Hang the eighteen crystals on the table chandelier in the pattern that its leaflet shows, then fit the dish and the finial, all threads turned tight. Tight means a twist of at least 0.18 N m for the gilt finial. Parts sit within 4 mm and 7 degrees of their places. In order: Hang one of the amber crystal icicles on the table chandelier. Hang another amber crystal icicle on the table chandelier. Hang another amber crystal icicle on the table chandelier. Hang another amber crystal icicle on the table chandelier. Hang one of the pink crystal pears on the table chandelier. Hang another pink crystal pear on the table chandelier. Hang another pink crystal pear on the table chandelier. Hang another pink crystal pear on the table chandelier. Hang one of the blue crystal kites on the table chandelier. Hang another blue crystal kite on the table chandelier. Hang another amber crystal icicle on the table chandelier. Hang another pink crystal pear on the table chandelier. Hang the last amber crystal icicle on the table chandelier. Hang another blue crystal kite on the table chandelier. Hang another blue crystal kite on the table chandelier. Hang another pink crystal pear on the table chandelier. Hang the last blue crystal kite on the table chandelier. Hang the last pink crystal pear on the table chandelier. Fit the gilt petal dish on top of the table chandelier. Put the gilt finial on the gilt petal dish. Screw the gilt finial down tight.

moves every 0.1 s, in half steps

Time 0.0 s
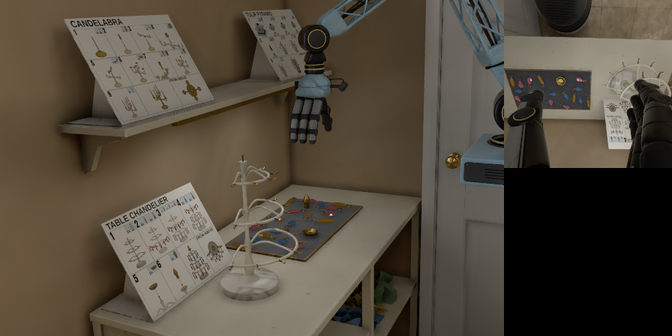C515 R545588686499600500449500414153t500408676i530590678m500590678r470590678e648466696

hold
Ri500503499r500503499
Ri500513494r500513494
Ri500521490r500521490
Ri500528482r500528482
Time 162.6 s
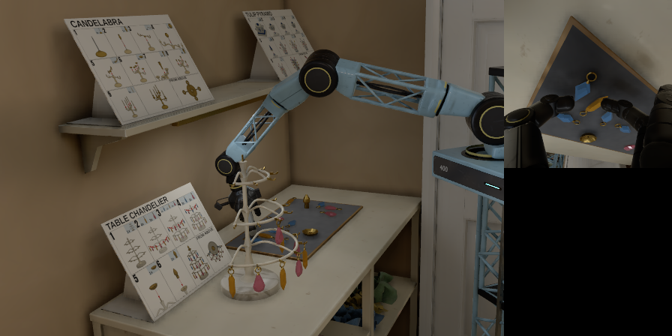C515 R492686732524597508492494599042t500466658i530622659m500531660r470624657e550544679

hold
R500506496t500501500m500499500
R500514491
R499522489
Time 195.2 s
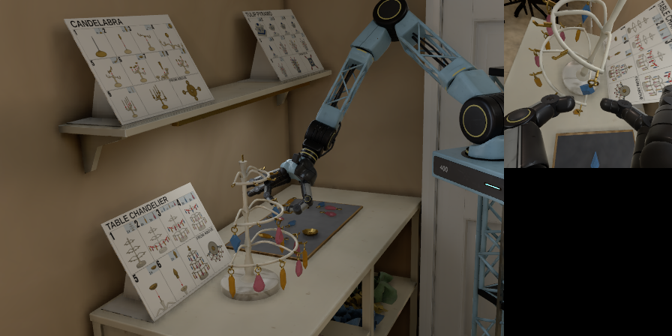C515 R515646675447569451418473551040t500467658i530624657m500530660r470624657e618510742

R505494504
R509488509502498499500
R513484520505492497500
R513486529511484495500
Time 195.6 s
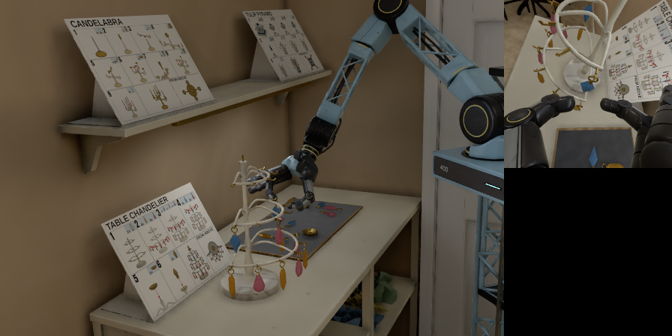C515 R517643678449571451416472547040t500467658i530624657m500530660r470624657e617503737

R504500543517476494500e454438409
R496516549524470490500e445464423
R490530559528466488500e441486436
R484538562532464488500e436500445
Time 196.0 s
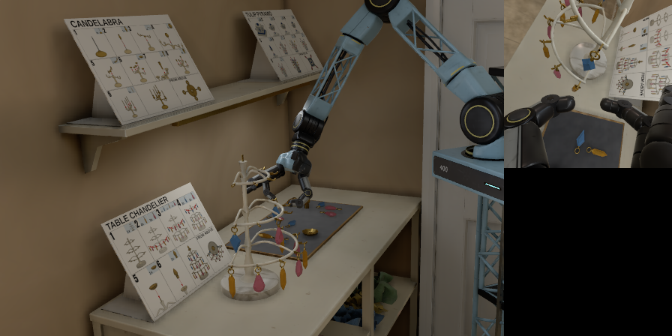C515 R516647689464581454407472523040t500467658i530624657m500530660r470624657e608495722

R481544564535462489500e430508446
R477550570538460492500e424516442
R475558571539458493500e421524441
R474562572540456495500
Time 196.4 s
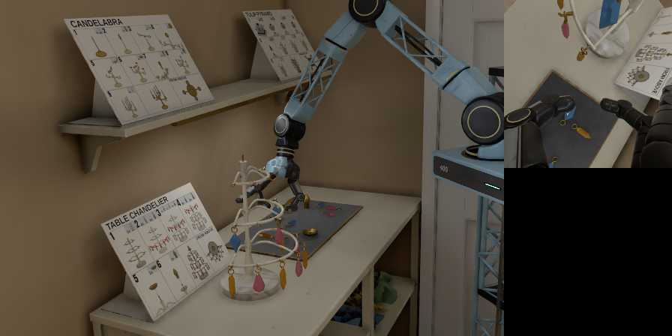C515 R512658703480592468404475489040t500467658i530624657m500530660r470624657e594499712

R475562574542456499500
R476564573544456502500
R478562572543458505500
R477562570542458508500
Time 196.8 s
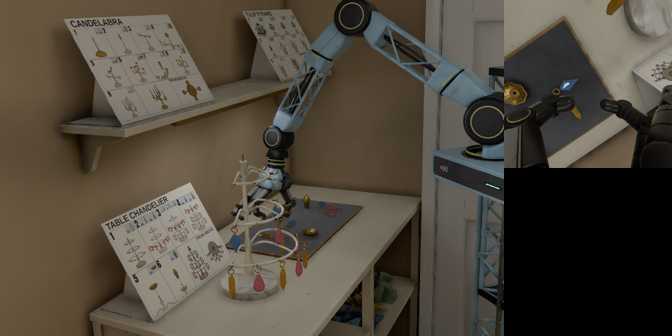C515 R507670719485598489413482454040t500467658i530624657m500530660r470624657e581506705

R478562572541456510500
R482562570539456516500
R485560568536458518500
R488548560531462518500
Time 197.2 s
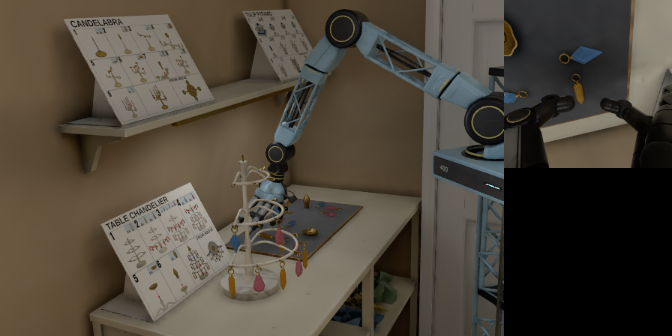C515 R503682733476597508433489427040t500467658i530624657m500530660r470624657e574515705

R490538547525470514500
R494524528516482510500
R498514514508490507500
hold
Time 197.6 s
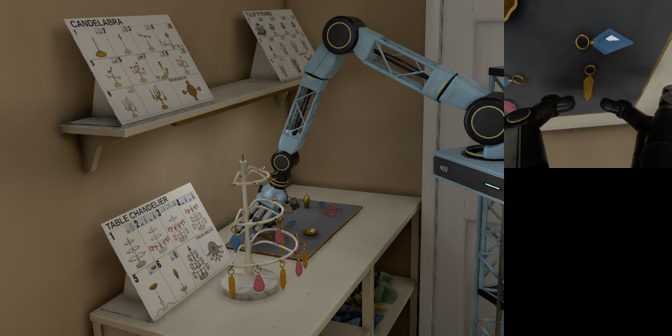C515 R502686739468594514443493418040t500467658i530624657m500530660r470624657e573519707

hold
hold
R499508498t500503500m500498500
R500514496503500501500t500506500m500495500
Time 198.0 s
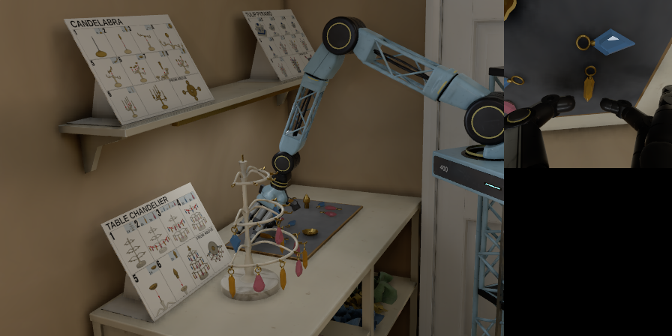C515 R502687739468594514443493418039t500468658i530624657m500530660r470624657e572520707

R500522496
R499524494m500495500
R501524497t500503500
R500520500t500498500m500499500
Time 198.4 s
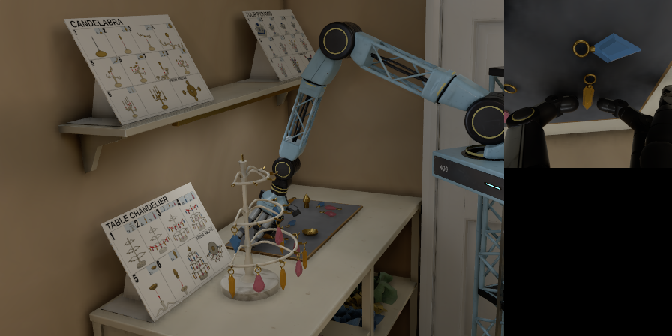C515 R502692738468594515443493418028t500473658i530624657m500524660r470624657e570523706

R502516499t500501499i500498501m500496498r500498502
R502512499t500501500i500500499m500499500r500501500
Rt500501500i500500499m500498499r500500501
Rt500502500i500497503m500495499r500495504
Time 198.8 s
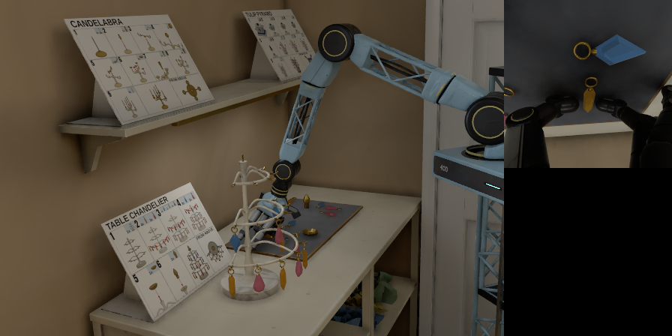C515 R502693738468593515443494418026t500474656i530623657m500523659r470624657e569525706

Rt500504499i500496504m500491497r500492507
Rt500505499i500492506r500492506
Rt500500502i500503498m500501502r500504496
Rt500502502m500501503
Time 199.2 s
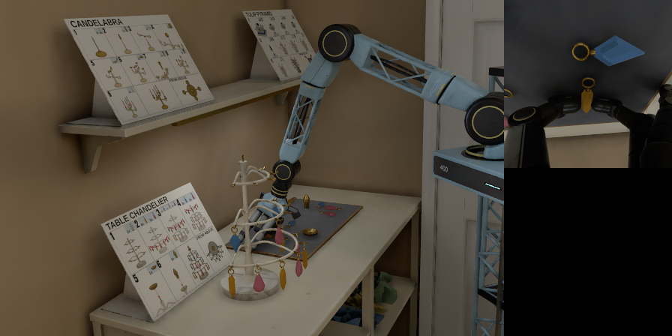C515 R502694738468593515443493418016t500477656i530623659m500517658r470619661e569525706

Rt500502503m500498503
Rt500503502
Rt500504502m500495500
R499506498t500501501m500499500
Rt500501500i500500499m500496498r500499501
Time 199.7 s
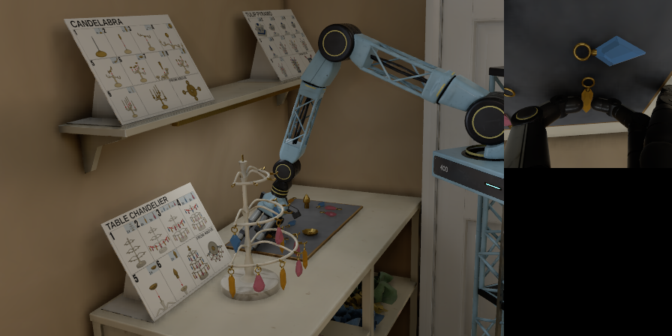C515 R502693738468593515443494418012t500480657i530623658m500515661r470624657e569524706

Ri500498502m500495497r500497503
Rt500502500i500496503m500494497r500495504
Ri500497503r500494505
Ri500496503r500493505
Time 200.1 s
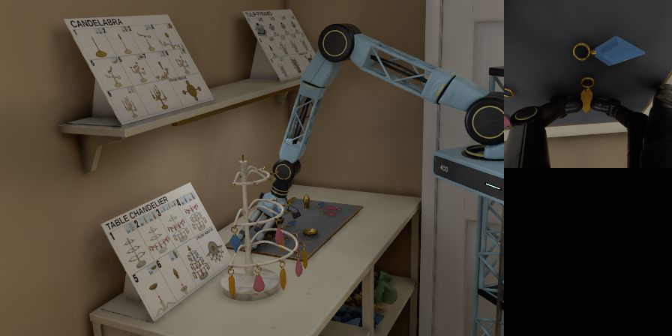C515 R502693738468593515443493418011t500480657i530620661m500513660r470620660e569525706

Rt500503500r500495504
Rr500495504
Ri500494504r500496503
Ri500493505r500495504
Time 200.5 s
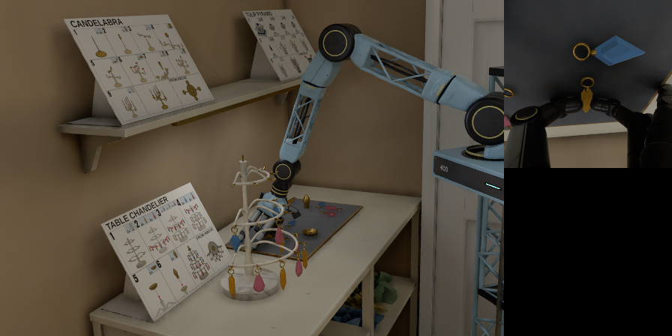C515 R502693738468593515443493418011t500480657i530620661m500513660r470614665e569525706

hold
R499498498i500492506
R499488498
R502468499
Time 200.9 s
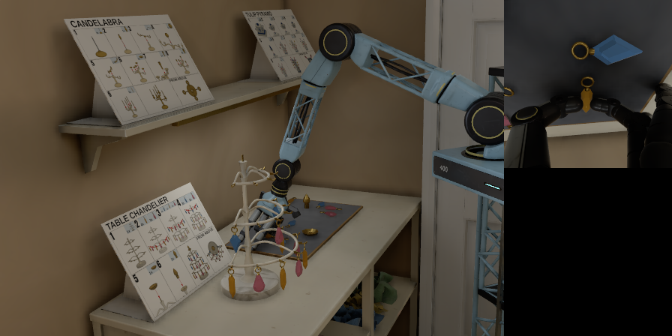C515 R501692738468594514443493418010t500480657i530615665m500513660r470611668e570524706

R505450497502498499500
R515434490502492499500t500504498i500496503m500495498r500498501
R528428479499484498500t500503499i500494504m500496499r500495503
R544418464498474496500i500494504m500495498r500494503
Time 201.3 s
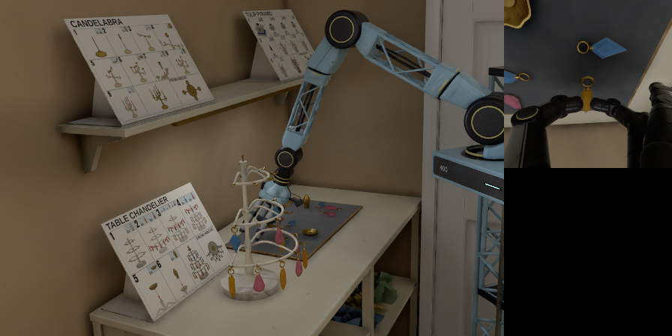C515 R505681736467594513448494415010t500480657i530609669m500513660r470609669e576513705

R558412450497466495500t500504498i500495503m500494497r500493504
R564410436495460491500i500495503m500493497r500492504
R567414428496454488500t500505497i500495503m500492496r500492504
R566420422495452487500t500506497i500495503m500491496r500493503
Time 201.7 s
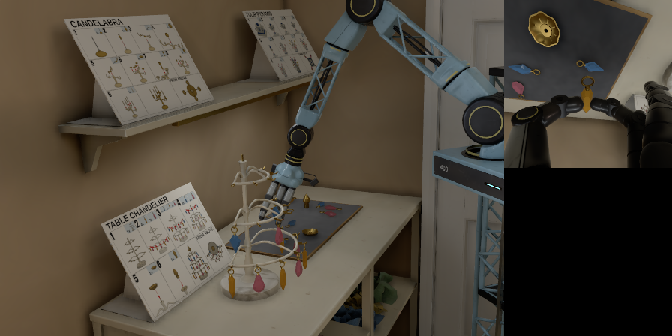C515 R517663724470595504472495404010t500480657i530603673m500513660r470600673e593496708

R563426416495450485500i500496502m500491495r500495502e580442507
R560432411496450484500e565450496
R555436405498448483500t500507497i500498501m500490495r500498501
R553442401501448479500i500498501
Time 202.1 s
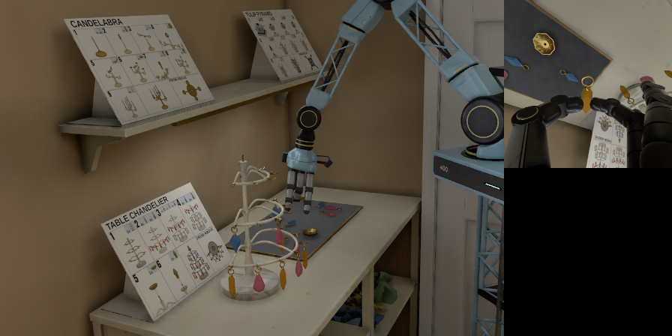C515 R530649705480598494507496400009t500481657i530599675m500513660r470595675e607485706

R548448400503446479500
R541454396503446480500
R538458393505446479500
R533464389508448480500
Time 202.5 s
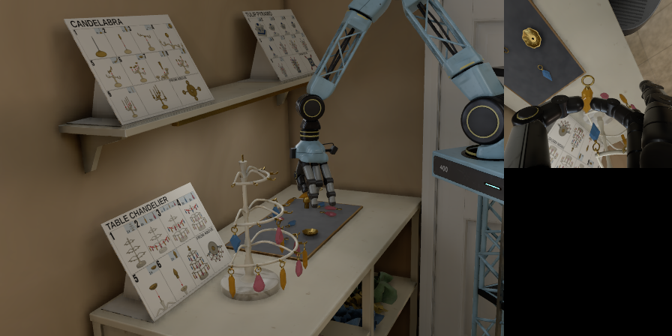C515 R539639685496600494542496410009t500481658i530598675m500513661r470595676e611478697

R527470385510448479500
R520476384512446480500
R514480385515446481500
R506486385517448485500
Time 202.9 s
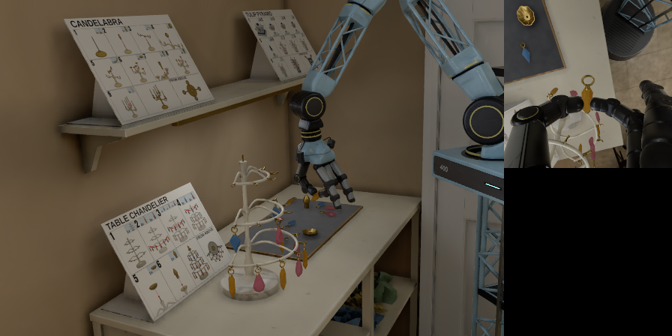C515 R544634662509599504572496431009t500481658i530598675m500513661r470595676e606475684

R499490384518450486500
R493494385519452488500e440526443
R486500388520452490500
R478506395521454492500
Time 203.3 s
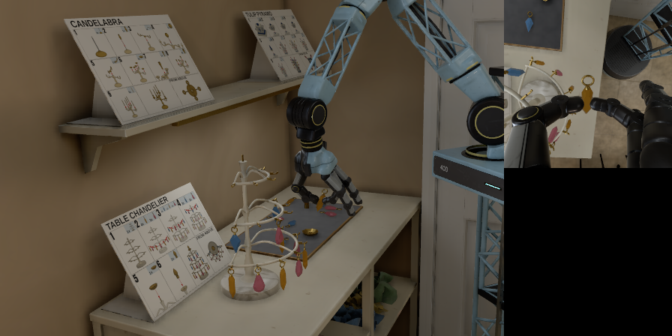C515 R542632639513597522592496460009t500481658i530598675m500513661r470595676e594480671

R470508396520454495500
R459514397521456496500
R447520399521454498500
R429526404521454498500
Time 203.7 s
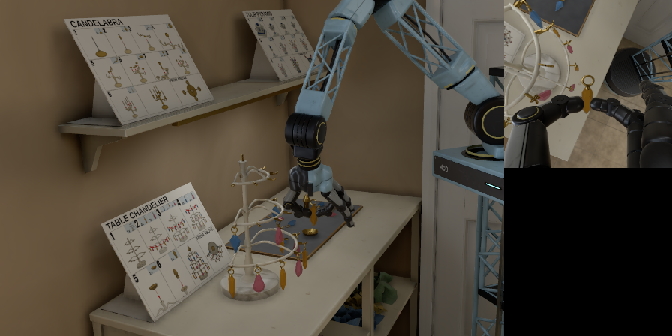C515 R534635618507592539600496491009t500481658i530598675m500513661r470595676e580489654

R414528411521456501500
R403530428518462504500e442572426
R397528447514468506500
R409524468509476504500
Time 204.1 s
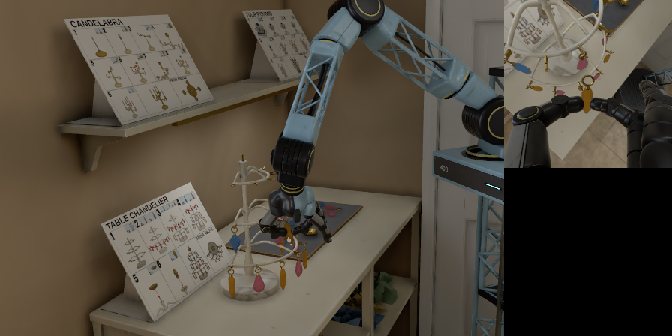C515 R515640603495586551598496518009t500481658i530598675m500513661r470594676e568504638

R429516484505484504500
R456510498502490504500
R472504503
R487502502i500499500m500491496
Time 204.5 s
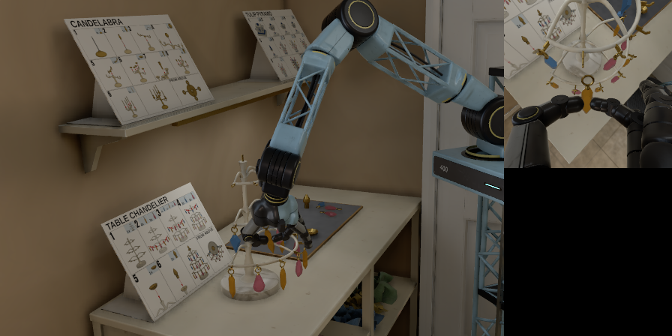C515 R504643601490584552597496525009t500481658i530598675m500513661r470594676e564510635

R496500500499498503500t500504497m500494497
Rt500503498m500496498r500502500
R501498502i500502499r500504498
Ri500504498r500505498
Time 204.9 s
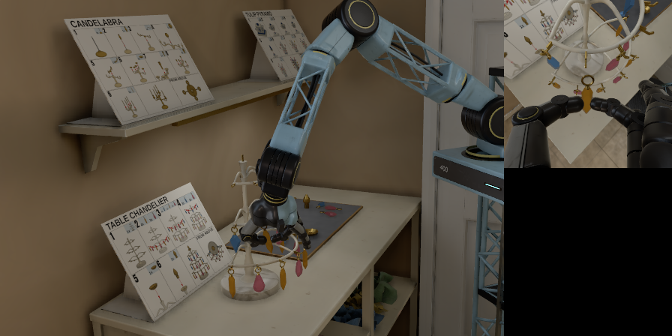C515 R504643600488585552596497526010t500481657i530597675m500514661r470596676e564509635

Ri500505498m500495498r500505498
R497500504
R495500512
R491502518502502499500
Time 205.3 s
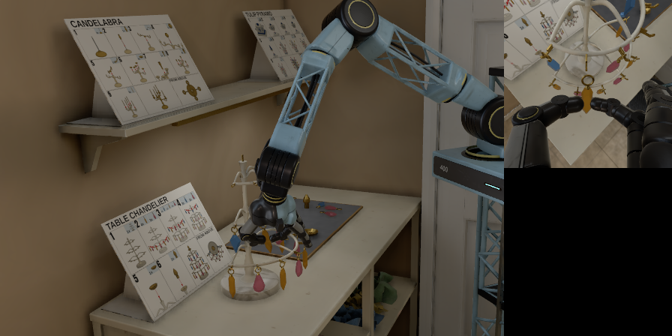C515 R503643602488584552596497526010t500481657i530602673m500514661r470602673e564509635

R489502519i500501499r500501499
R490504516503502501500
R494504514
R496506511503500501500
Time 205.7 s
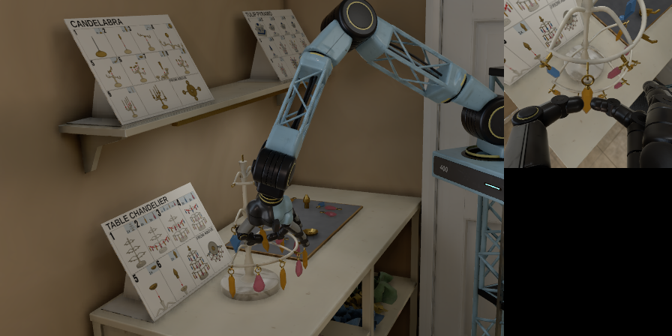C515 R501644605489584554597497525010t500481657i530603673m500514661r470602673e564510636

R497510508503500501500
R498512505504500503500
R497512504
R497510504501502502500
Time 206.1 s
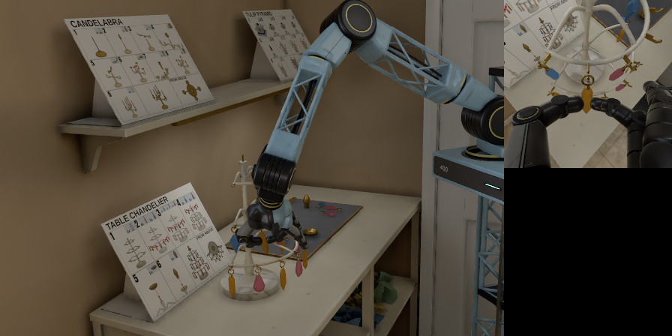C515 R501646606488582555597498525010t500481657i530603672m500514661r470602672e563511635

R498506505501502502500e494506505
R498504505
hold
R500500500
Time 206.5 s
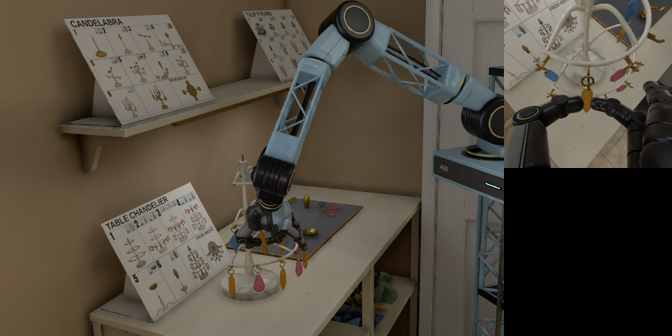C515 R500647607488582556597498524010t500481657i530603672m500514661r470602672e562513636

hold
hold
Rt500502499m500497499
Rt500501500m500499500
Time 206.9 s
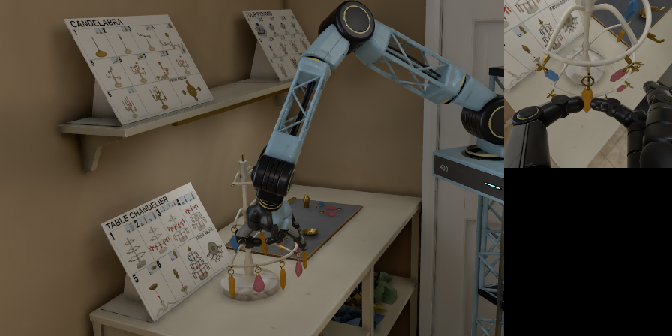C515 R500647607488582556597498524010t500481658i530603672m500514661r470602672e562512636

Rt500499500m500501500
hold
Rt500498500m500501500
Rt500498500i500504498m500503500r500504498
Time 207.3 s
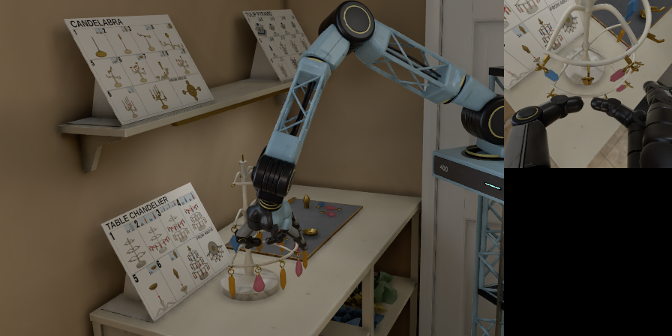C515 R500647607488582556597498524012t500480658i530603672m500515661r470602672e562512636

Rt500495500i500513492m500507499r500513492
Rt500493500i500516489m500509499r500516490
Rt500495500i500514489m500507499r500516489
Rt500498500i500511492r500510492
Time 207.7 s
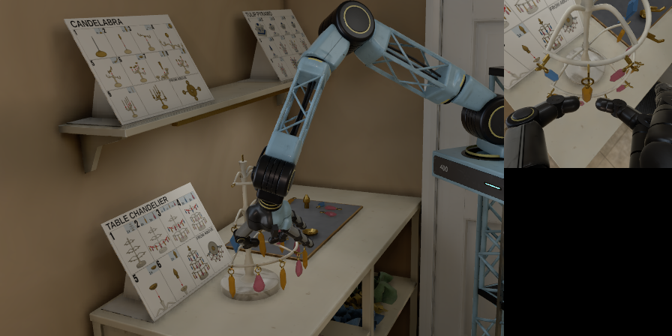C515 R500647607488582556597498524026t500474658i530618662m500523660r470620661e562512636

Ri500507494m500501500r500506495
Rr500504496
Ri500502498r500505496
hold
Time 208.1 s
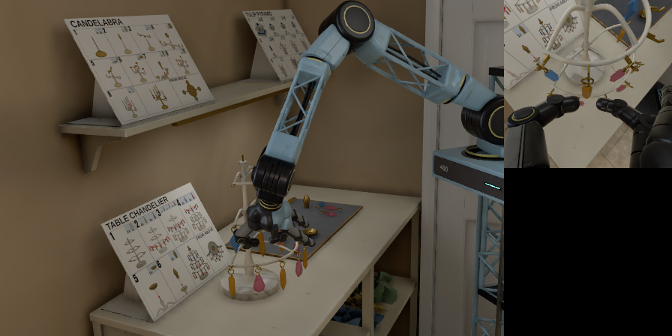C515 R500647607488582556597498524026t500474658i530624657m500524660r470623659e562512636

Ri500501499
Rr500501499
hold
hold
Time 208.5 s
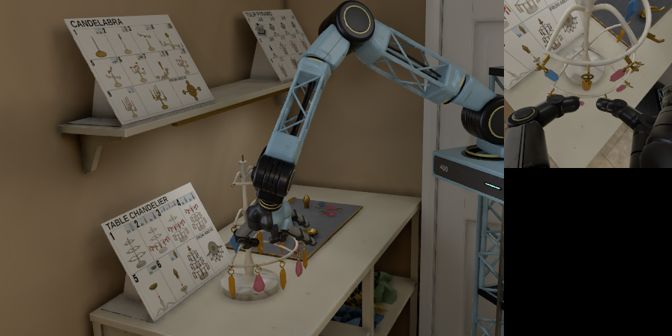C515 R500647607488582556597498524026t500474658i530624657m500524660r470625657e562512636

hold
R502494495t500498500m500501500
R504486491500498500500t500495500m500505500
R512480489501488502500t500492500m500508500
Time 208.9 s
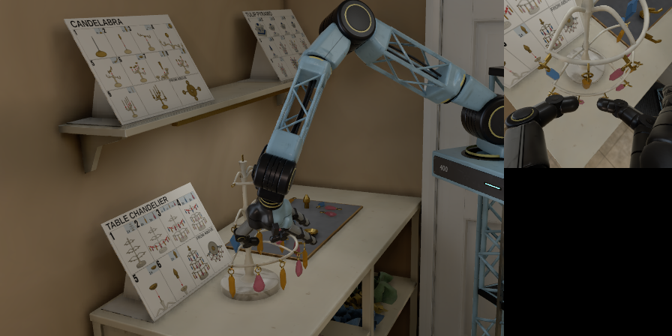C515 R501645606487582555597498525031t500472658i530624657m500526660r470625657e563512635

R523480497501474502500
R545490513500458500500
R559502533499448498500
R572514553496444497500e548436550
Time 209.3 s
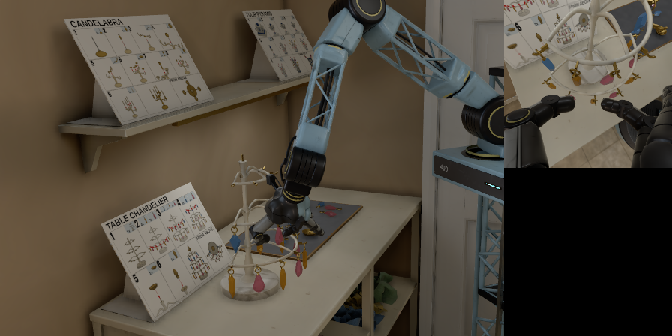C515 R510644609470582549584498554042t500467657i530624657m500532660r470625657e570502638

R577518564495446494500e549440561
R581520575494450492500e547444566
R580522583493454490500e545450567
R578526591493458490500e541460571
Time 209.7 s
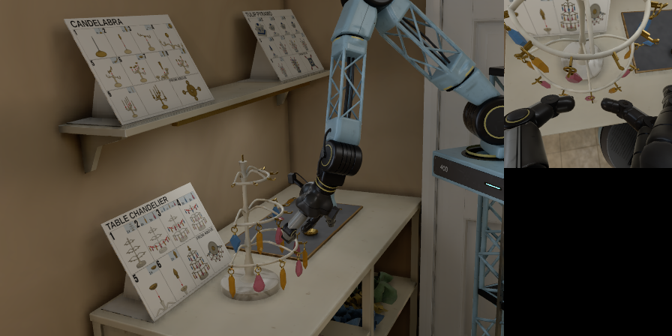C515 R526649625460585533560497580042t500467658i530625657m500532660r470625657e579490650

R571528596492462488500e538470575
R565528602494468488500e535478581
R562526608495472487500e531484587
R557528612495476487500
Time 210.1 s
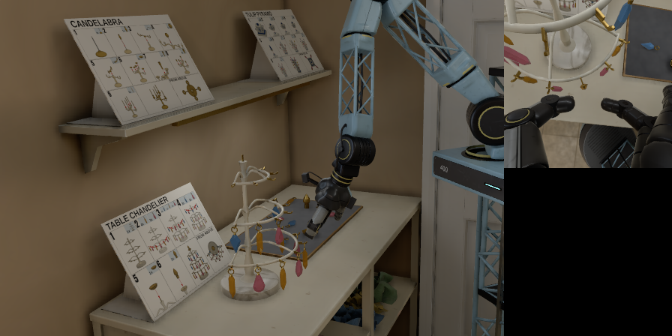C515 R539654645461590521540496592042t500467658i530625657m500532660r470625657e586485667

R554528614495480487500
R548528617495484485500
R542526618495488485500
R537528622497492486500e529506579
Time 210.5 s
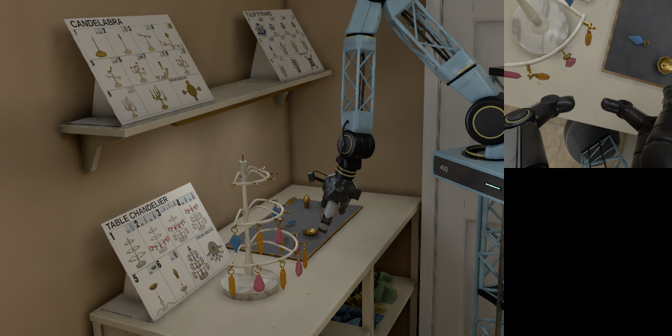C515 R549660669468594513529496596042t500467658i530625657m500532660r470625657e592485684

R533528622497494486500
R528528625497498486500
R525526624497502486500
R522526623496504484500
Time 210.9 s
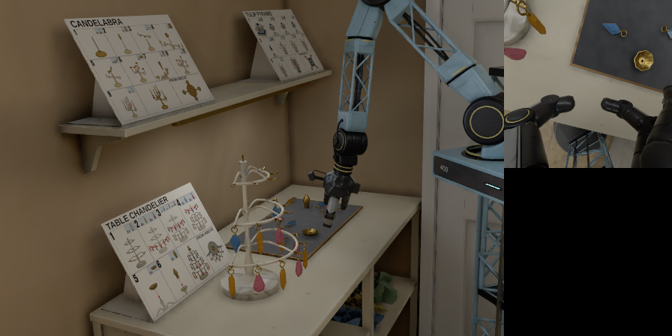C515 R556666695477597510527496596042t500467658i530625657m500532660r470625657e597487697

R519524625496506484500
R515524622498510483500
R513524619498512483500
R511524618498514483500
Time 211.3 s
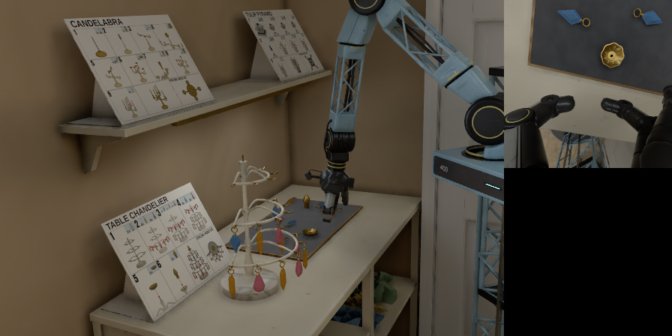C515 R559671720489599508533496594042t500467658i530625657m500532660r470625657e591490695

R511524622498516483500e425552462
R510526625497518481500e424566474
R507526624495518480500e424578487
R509526623494520479500e428588500
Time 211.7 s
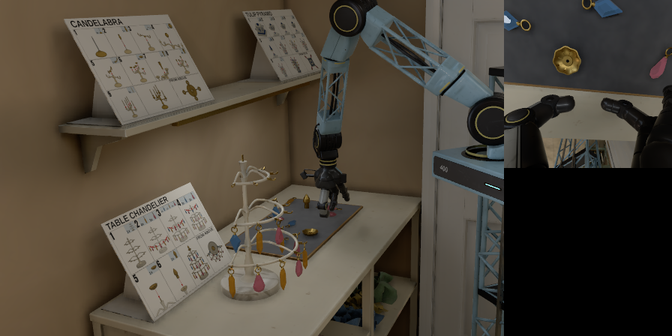C515 R562676746503600504544495590042t500467658i530625657m500532660r470625657e577503691

R512526624494522479500e436594519
R515528622491524478500
R514528621489524479500
R519530616486524478500
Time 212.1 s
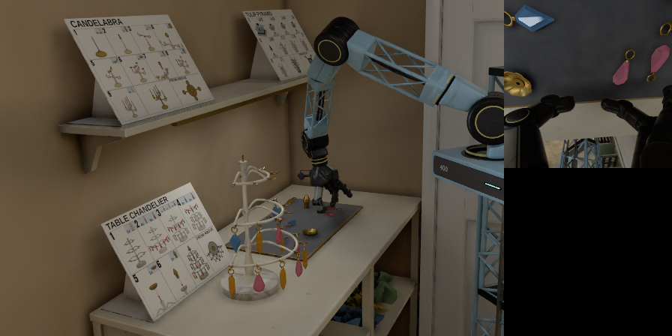C515 R565682770518598494557494582042t500467658i530625657m500532660r470625657e566523698

R522528605486522478500
R523524585488518481500e491598561
R517516561489514488500e497578547
R512510537494508492500e503546532
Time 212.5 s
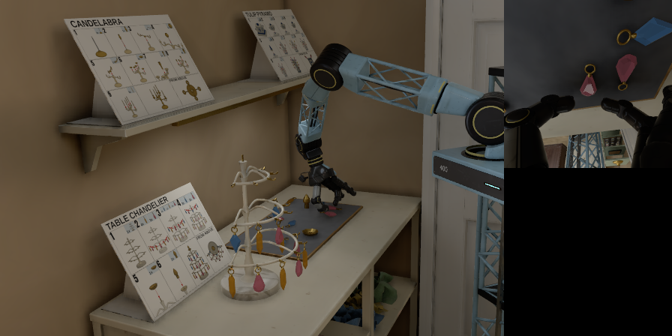C515 R569686786529594482567493574042t500467658i530625657m500532660r470625657e563544710

R506506521496504497500e503526519
Re502508508
R503500501500500500500
R500500500
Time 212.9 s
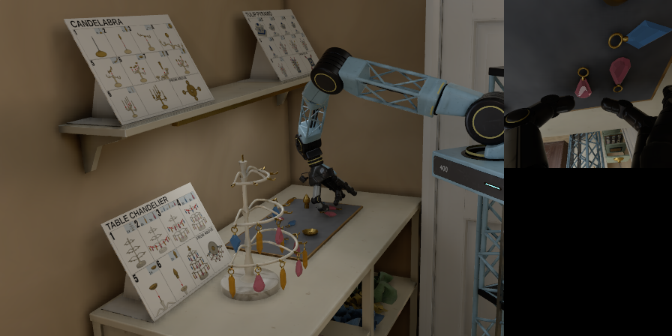C515 R570686788530594481567494574042t500467658i530625657m500532660r470625657e563547713

hold
hold
R499506494500498500500
R499512489500496500500
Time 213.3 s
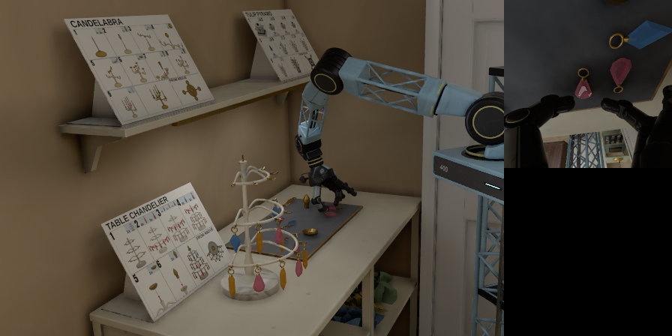C515 R570687787530594481566494574042t500467658i530625657m500532660r470625657e563547713

R498520487500494500500
R498522492
R499524494
R499522498
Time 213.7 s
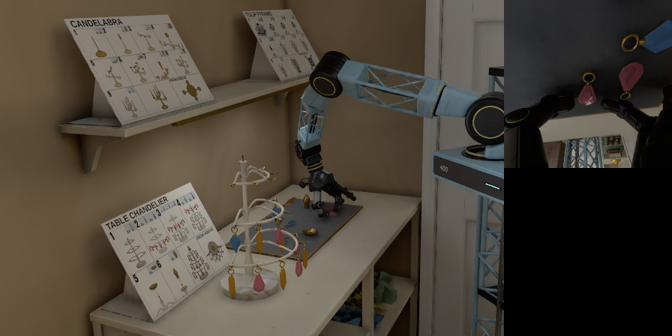C515 R569692786530594482565494576042t500467658i530625657m500532660r470625657e562550713

R500516500
R500512500
R500506500503498501500
R500506500t500499501
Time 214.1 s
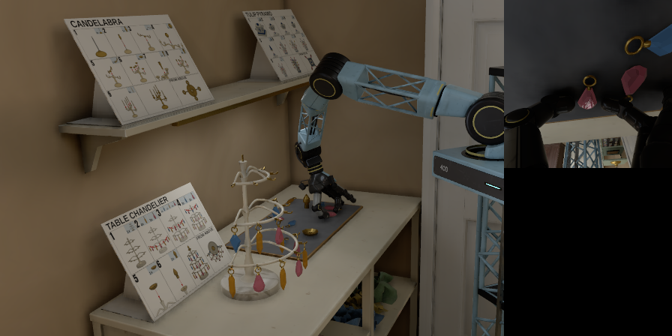C515 R569693786530594483564494576042t500467657i530625657m500532660r470625657e562551713

Rt500499502
hold
Rt500502502m500498500
Rt500505502m500495500
R502506499t500505501
